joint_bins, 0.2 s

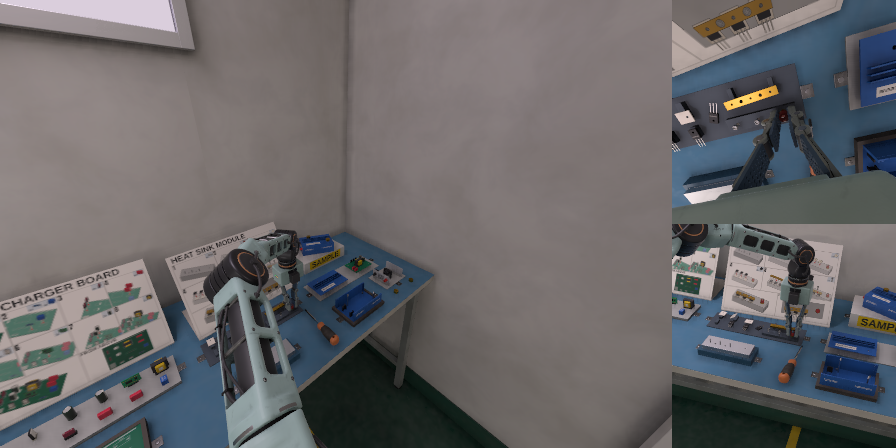R joints 27 71 -48 55 49 70 129, 481 -486 893, 1 0 -100, -30 -95 0, 14. Torso joints 399. Base. Camera -34 55 1568, 46 -78 -42, -86 -50 0

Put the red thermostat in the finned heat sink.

127 126 128 130 127 129 126 0 128 128 128 128
